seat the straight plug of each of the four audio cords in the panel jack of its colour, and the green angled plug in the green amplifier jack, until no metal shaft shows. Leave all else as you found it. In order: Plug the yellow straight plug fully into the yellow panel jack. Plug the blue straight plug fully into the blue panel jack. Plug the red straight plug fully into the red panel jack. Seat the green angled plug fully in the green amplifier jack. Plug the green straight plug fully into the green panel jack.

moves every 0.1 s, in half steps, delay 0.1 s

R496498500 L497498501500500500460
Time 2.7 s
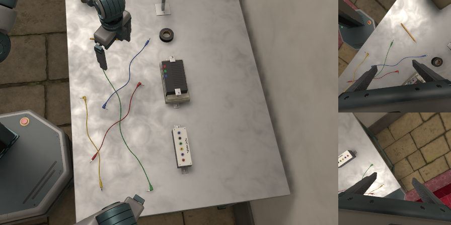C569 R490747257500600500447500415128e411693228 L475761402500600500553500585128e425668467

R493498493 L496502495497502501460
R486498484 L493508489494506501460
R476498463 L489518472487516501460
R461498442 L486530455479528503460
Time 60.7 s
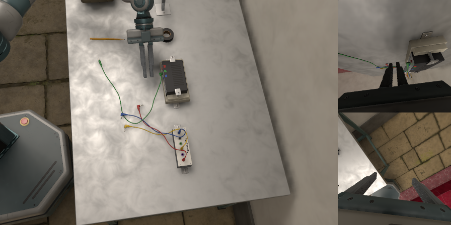C569 R475747233500600500447500415128e395694207 L505785393512561422599500515013e421730483

L470488502507528500500
L464486505512548500500
L454486509515568498500
L449486513519584496500
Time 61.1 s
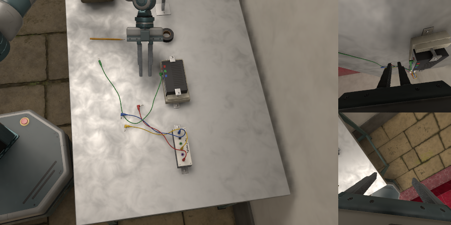C569 R475747233500600500447500415128e395694207 L500784393498565424600499497022e427728481

L443486516520594494500
L438486520523600491500
L433488524522602488500
L431488527519602486500
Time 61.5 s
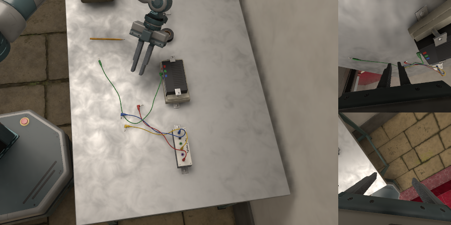C569 R475747233500600500447500415128e395694207 L491782396465574442585499447022e441723474

L427490529516602482500
L427492532515602481500
L427496532511602479500
L430498532508602479500
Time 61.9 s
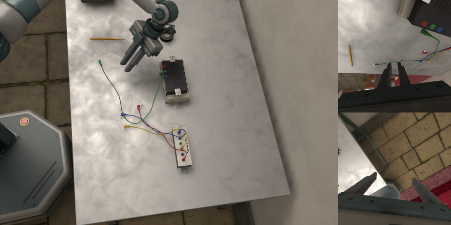C569 R475747233500600500447500415128e395693207 L480781401449582476541499409022e447721469

L433502531504602479500
L437504529501600477500
L440508528496600476500
L443512526492600479500
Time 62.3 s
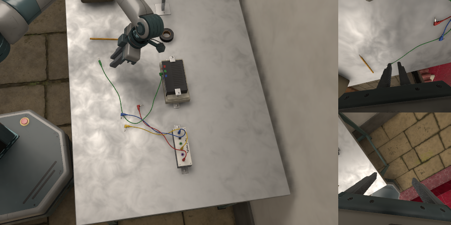C569 R475747233500600500447500415128e395693207 L469782406456589507483499401022e447721470

L450516523491598480500
L457520520489596484500e468514520
Re505506503 L463524517488586485500e464520522
L471526512488572490500
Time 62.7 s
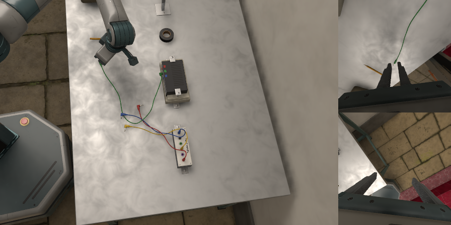C569 R475747233500600500447500415128e395694208 L460786410478595523428500431022e442723473

L479528508490552494500
L485528505492534497500
L490522501
L494514501498508499500
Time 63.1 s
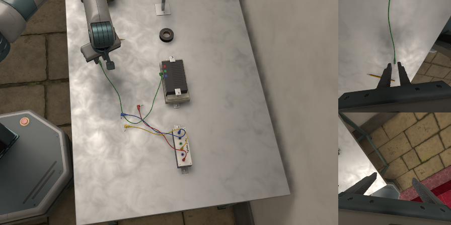C569 R475747233500600500447500415128e395694207 L458790411487596523413499451022e437725476

hold
hold
hold
hold
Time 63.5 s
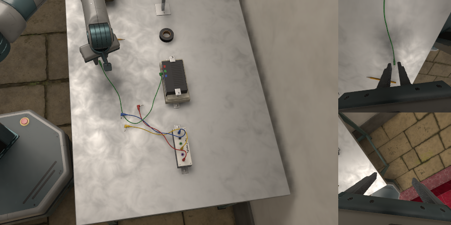C569 R475747233500600500447500415128e395694207 L457791411487597523412500452022e437725476

L498498499
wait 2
L498506499
L498514499
L498520499
L498520499
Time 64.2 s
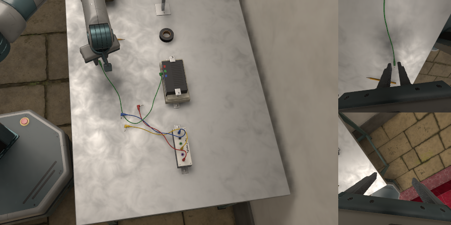C569 R475747233500600500447500415128e395694207 L457794411487596523412500452022e437725476

L498518499
L498514499
hold
hold
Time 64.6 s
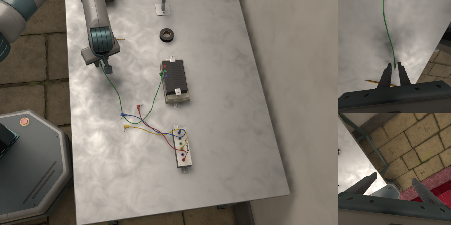C569 R475747233500600500447500415128e395694207 L458796411487596523412500452022e437725475

hold
L497500501498500499478
hold
L496500500
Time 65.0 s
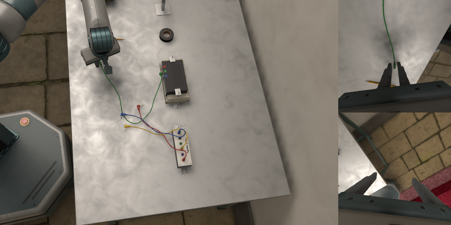C569 R475747233500600500447500415128e395694207 L458796411487597523412500452007e437725476

hold
L497498501
L497492501
L497482501
L498468499
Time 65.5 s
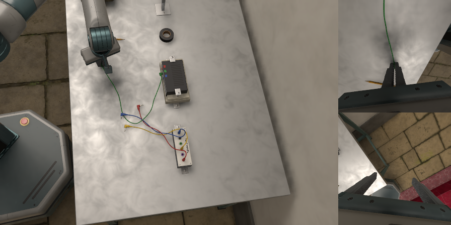C569 R475747233500600500447500415128e395694207 L458796411487597522412500452006e436725476

L497460498
L497462498
L498472499
L497484501
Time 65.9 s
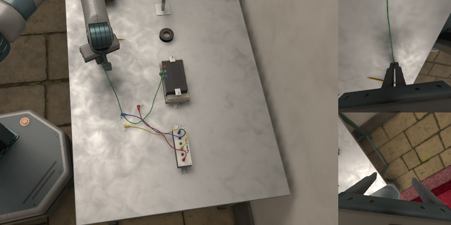C569 R475747233500600500447500415128e395694207 L458790411488597522412500452006e436725476

hold
hold
hold
hold
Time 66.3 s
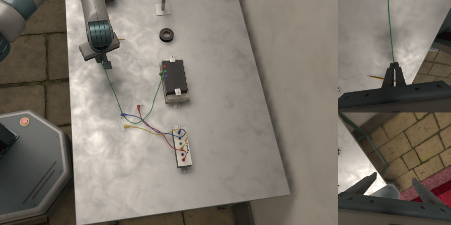C569 R475747233500600500447500415128e395694207 L458789411487597522412500452006e436725476

L502490494500498500500
L507482488500496500500
L523474472500492500500
L540470456501488498500
L563466431501484498500
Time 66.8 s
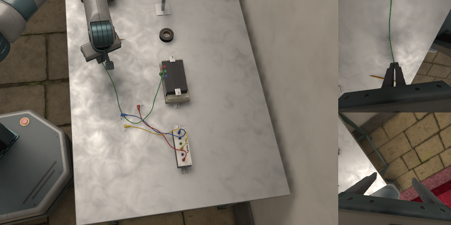C569 R475747233500600500447500415128e395694207 L461786408487597522414500448006e442723473

L581462409501480498500
L594462394500478500500e613450404
L600464388500478500500e609450396
L603468386498480499500e601448386
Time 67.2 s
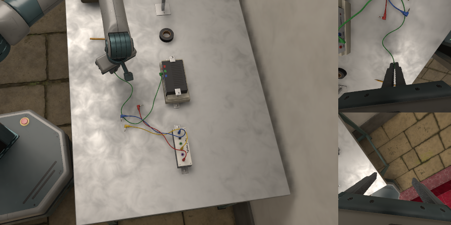C569 R475747233500600500447500415128e395694207 L478780390483596520422500437006e460715458

Re504498505 L602472387499480497500
L597474391496482495500
L591478397494482491500
L584482404486484484500
